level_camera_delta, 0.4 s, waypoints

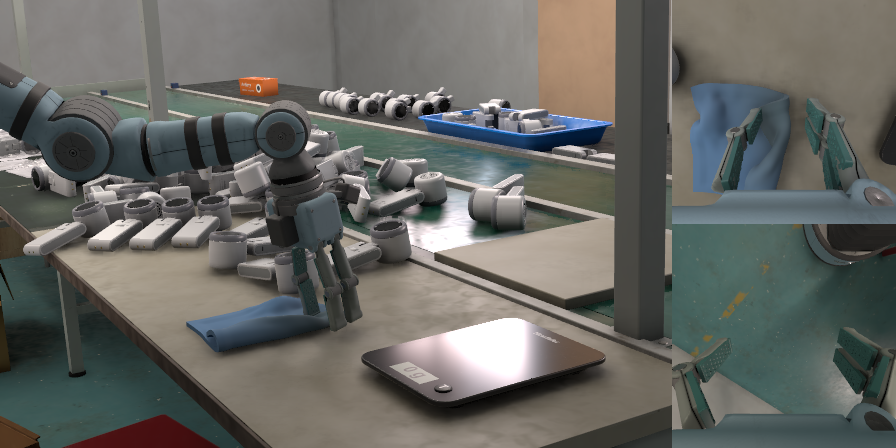R -345 355 506, 0 100 0, 29 0 96, 120. L -34 387 1199, 16 98 7, 64 -5 -77, 56. Camera 1163, -1 23 97, 100 6 0

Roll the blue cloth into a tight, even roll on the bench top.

R500500500500500500501 L520500489503520496500
